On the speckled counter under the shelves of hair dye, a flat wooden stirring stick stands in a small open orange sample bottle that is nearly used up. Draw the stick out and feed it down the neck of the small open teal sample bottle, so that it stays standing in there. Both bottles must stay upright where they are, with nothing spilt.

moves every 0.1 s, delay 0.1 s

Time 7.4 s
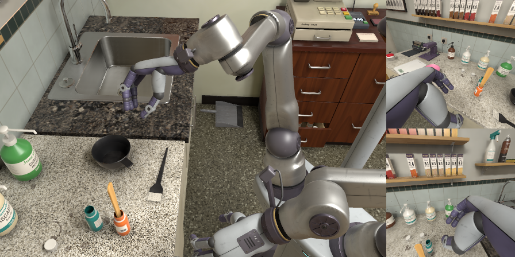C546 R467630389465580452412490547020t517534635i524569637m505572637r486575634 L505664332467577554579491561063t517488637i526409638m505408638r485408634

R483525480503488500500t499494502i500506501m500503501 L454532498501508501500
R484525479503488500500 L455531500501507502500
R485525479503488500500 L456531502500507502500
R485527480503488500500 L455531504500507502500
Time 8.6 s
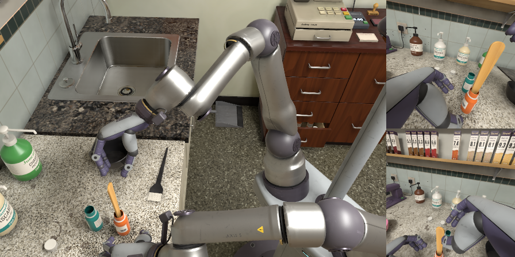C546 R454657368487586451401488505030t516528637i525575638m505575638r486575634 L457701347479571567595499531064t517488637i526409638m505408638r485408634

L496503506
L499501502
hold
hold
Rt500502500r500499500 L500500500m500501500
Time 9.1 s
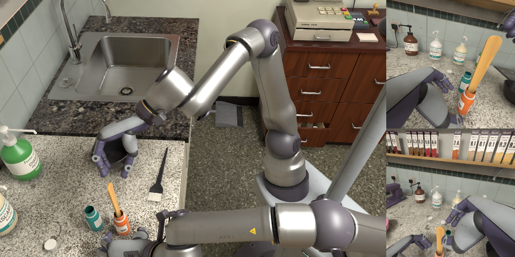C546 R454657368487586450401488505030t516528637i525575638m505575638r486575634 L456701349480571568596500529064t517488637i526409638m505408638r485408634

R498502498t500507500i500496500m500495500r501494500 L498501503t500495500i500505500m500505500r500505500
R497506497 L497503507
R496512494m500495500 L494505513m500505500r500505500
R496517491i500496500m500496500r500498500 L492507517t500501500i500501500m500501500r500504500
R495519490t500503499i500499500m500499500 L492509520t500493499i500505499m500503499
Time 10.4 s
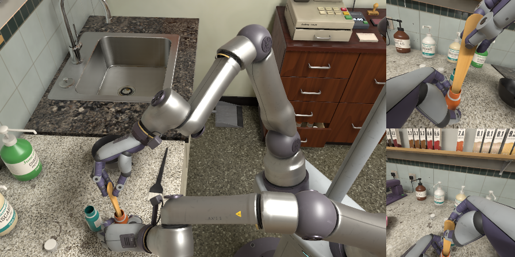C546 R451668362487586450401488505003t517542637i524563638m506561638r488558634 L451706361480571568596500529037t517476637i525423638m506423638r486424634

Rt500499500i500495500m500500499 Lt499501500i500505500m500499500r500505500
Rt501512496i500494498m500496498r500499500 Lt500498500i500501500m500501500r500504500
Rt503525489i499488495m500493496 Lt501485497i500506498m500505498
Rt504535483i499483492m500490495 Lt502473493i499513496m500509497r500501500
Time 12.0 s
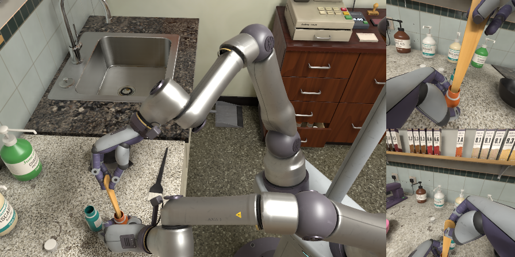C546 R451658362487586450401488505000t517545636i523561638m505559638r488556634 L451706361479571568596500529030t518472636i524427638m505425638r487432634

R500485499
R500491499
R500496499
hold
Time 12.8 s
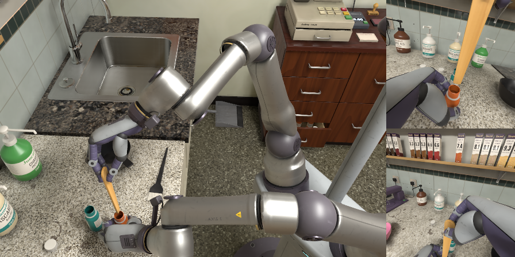C546 R451652362487586450401488505000t517545636i523561638m506559638r488556634 L451706361480571568596500529030t518472637i524427638m505425638r487432634

R491498501501502501500 Lt500501500i500499500m500499500r500498500
R487498502501503500500 Lt500501500i500498500m500498500r500497500
R485498502500503500500 Lt500501500i500498500m500498500r500497500
R484499503500503501500 Lt500505500i501494500m500494500r499493500
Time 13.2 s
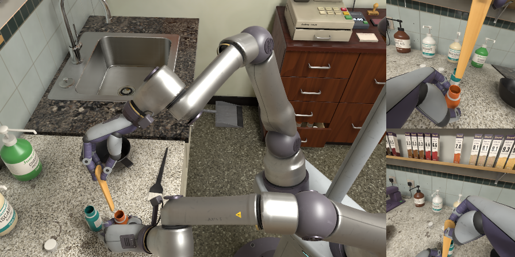C546 R446651363485586452401487508000t517545636i523561638m506559638r488556634 L451706361480571568596500529035t518475637i525425638m505422638r486429634

R483500503501504501500 Lt499511500i501489500m500489500r499488500
R482502502501504501500 L501498495t499512500i501487500m500488500r498482500
R483502502501503501500 L504495488t499508500i501491500m500493500r499487500
R484503502500503501500 L507491477
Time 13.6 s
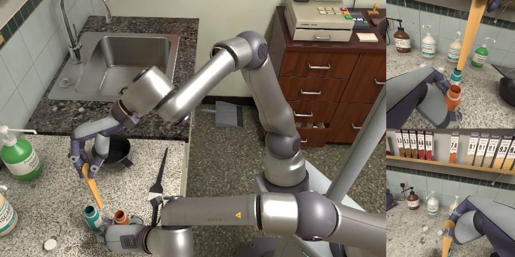C546 R439651364482586453402486513000t517545636i523561638m505559638r488556634 L451706360480571568596500529057t517485637i526413638m506411638r485414634

R485504503500504501500 L510488468
R487506502 L511486462r500499500
R490505501501502501500 L511487465
R494504501 L508490474
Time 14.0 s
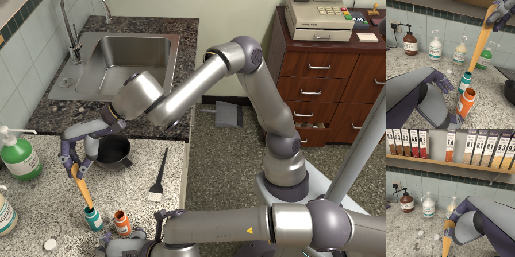C546 R432653365479586454403485517000t517545636i523561638m505559638r488556634 L455701346479571568596500529061t516487637i526410638m505410638r485410634

R497503501500501500500 L505494483
L503498493
hold
hold
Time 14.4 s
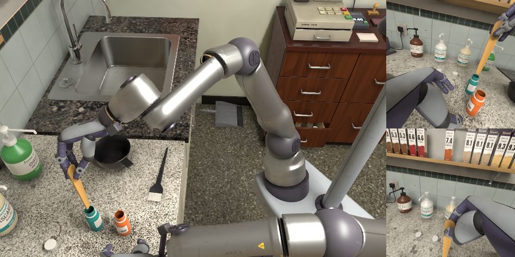C546 R431654365478587455403485518000t517545636i523561638m505559638r488556634 L458699340480571568596500529061t516487637i526410638m506410638r485410634

hold
R500503499
R501507498
R500511499
R500513500
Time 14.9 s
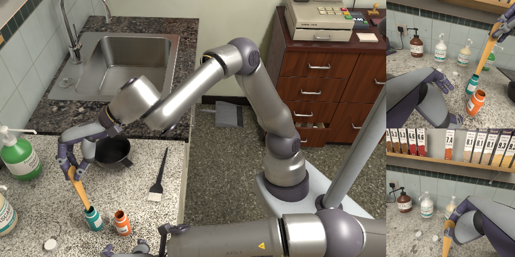C546 R431656365478587455403485518000t517545636i523561638m506559638r488556634 L457699340480571568596500529061t516487637i526410638m505410638r485410634

R500516500t502530486m500488494
R500517500
R500518501
R500516500499500500500
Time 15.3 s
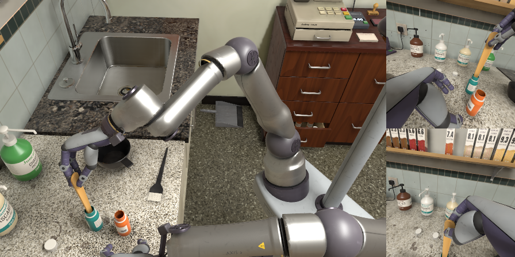C546 R431663365478587455403485518000t517545636i523561638m505559638r488556634 L457699340480571568596500529061t516487637i526410638m506410638r485410634

R500513500
R500510500
R500508500
R500507500
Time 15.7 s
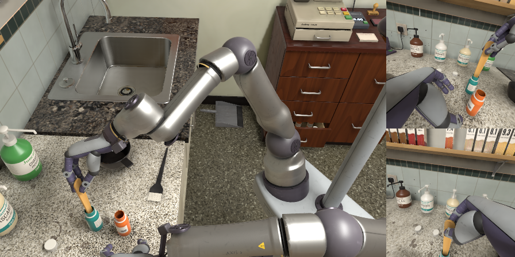C546 R431668365478586454403485518000t517545636i523561638m505559638r488556634 L457699340480571568596500529061t516487637i526410638m506410638r485410634

R500506500
R500504500
hold
hold
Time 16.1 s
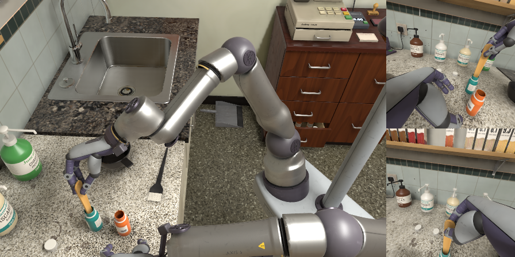C546 R431670365478586454403485518000t517545636i523561638m506559638r488556634 L457699340480571568596500529061t516487637i526410638m505410638r485410634

hold
hold
Rt502529487i499483492
Rt501514495i499491497m500494498
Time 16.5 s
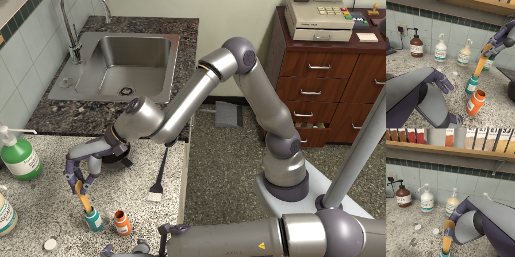C546 R431670365478586454403485518000t517545636i523561638m506559638r488556634 L457699340480571568596500529061t516487637i526410638m505410638r485410634

Rt500499500i500501500m500501500
Rr500501500
Rt500498500i500501500m500502500r500502500
Rt500498500i500502500m500502500r500503500
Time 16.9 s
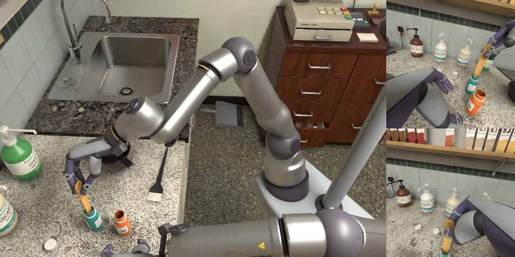C546 R431670365478586454403485518002t517543637i523563638m506561638r488556634 L457699340480571568596500529061t516487637i526410638m506410638r485410634

Rt500497500i500503500m500503500r500504500
Rt500492500i501508500m500507500r499508499
Ri501506500r499508499
Ri500502500r499509500
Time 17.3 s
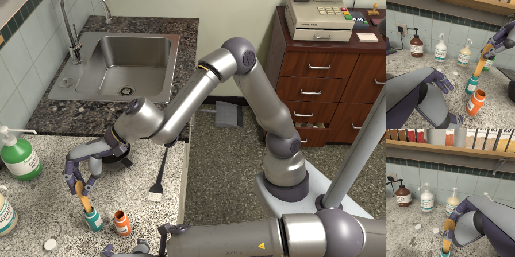C546 R431671365478586454403485518013t517538637i524568638m505566638r487562634 L457699340480571568596500529061t516487637i526410638m506410638r485410634

Ri500499500
Ri500499500
hold
R501496502t499495500i501505500m500505499r500505500
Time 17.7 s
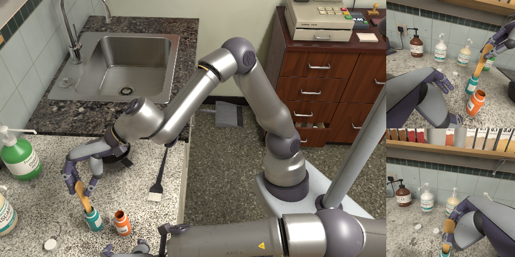C546 R431671365478586454403485518018t517534637i524569638m506569638r487569634 L457699340480571568596500529061t516487637i526410638m506410638r485410634

R502491505t499489500i501511500m500511499r499511500
R505481510
R507471515
R509464519
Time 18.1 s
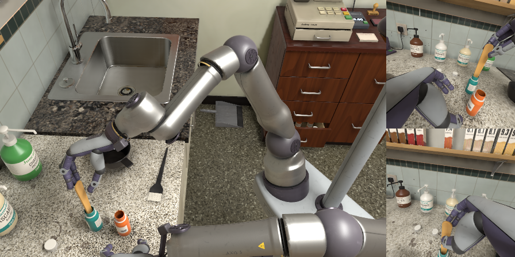C546 R433665368478586454403485518037t516525637i525579638m505579637r486579634 L457699340480571568596500529061t516487637i526410638m506410638r485410634

R510463519
R509469516
R506480510
R502490505
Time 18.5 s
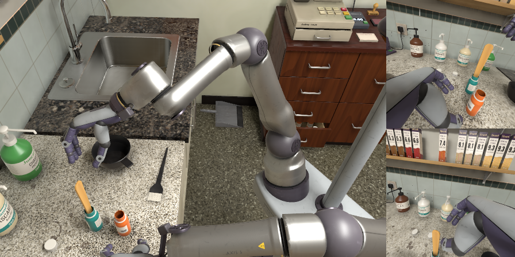C546 R437651375478586454403485518040t516523637i525579638m505580637r486580634 L457699340480571568596500529061t516487637i526410638m506410638r485410634

R501496502
hold
hold
hold
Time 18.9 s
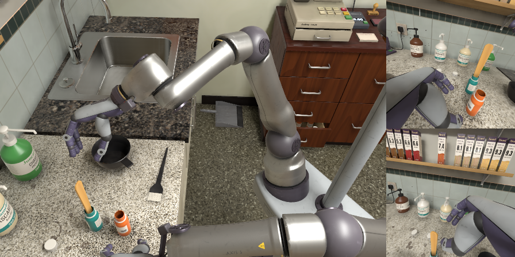C546 R437649376478586454403485518040t516523637i525579638m506580637r486580634 L457699340480571568596500529061t516487637i526410638m506410638r485410634

hold
hold
hold
hold
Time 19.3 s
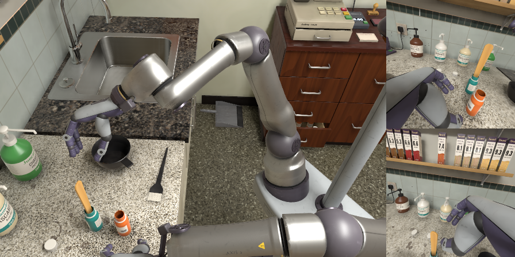C546 R437649376478586454403485518040t516523637i525579638m506580637r486580634 L457699340480571568596500529061t516487637i526410638m505410638r485410634

hold
hold
hold
hold
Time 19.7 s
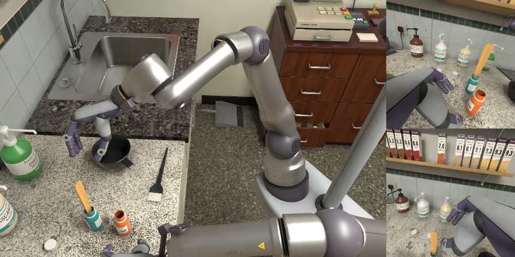C546 R437649376478586454403485518040t516523637i525579638m505580637r486580634 L457699340480571568596500529061t516487637i526410638m506410638r485410634

hold
hold
hold
hold
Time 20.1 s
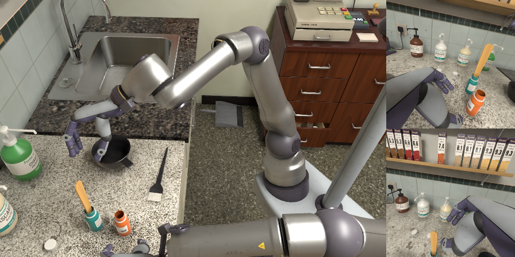C546 R437649376478586454403485518040t516523637i525579638m505580637r486580634 L457699340480571568596500529061t516487637i526410638m506410638r485410634

done
